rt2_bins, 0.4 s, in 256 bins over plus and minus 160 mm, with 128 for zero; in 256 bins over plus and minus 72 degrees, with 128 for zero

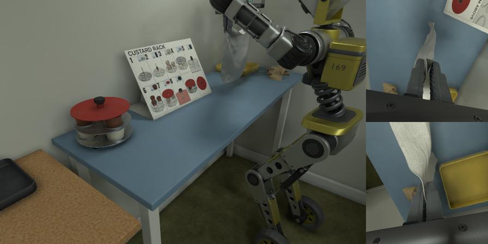R 474 -139 328, 0 0 -100, 99 11 0, 2. L 433 104 313, 2 -10 -99, 98 18 0, 10. Base. Camera -343 1077 463, 66 -59 -46, -66 -75 0

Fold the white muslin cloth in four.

0 131 124 124 128 128 135 254 127 132 135 138 130 128 243 128 128 128
